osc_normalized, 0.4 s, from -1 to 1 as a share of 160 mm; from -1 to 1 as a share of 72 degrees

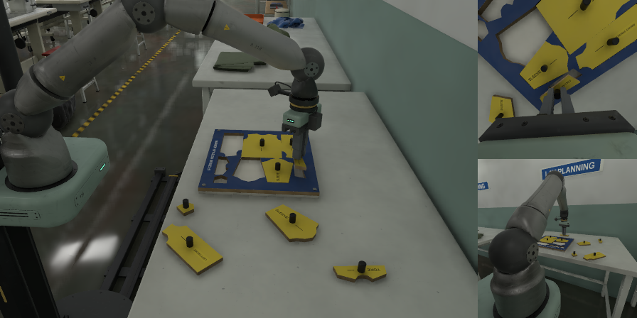R 677 82 73, 0 0 -100, 54 84 -1, 12. Base. Camera 585 -787 541, -6 87 -49, 100 7 0

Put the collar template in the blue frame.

[0.026, 0.079, -0.106, -0.002, -0.002, -0.024, 0.99, 0.000, 0.000, 0.000]
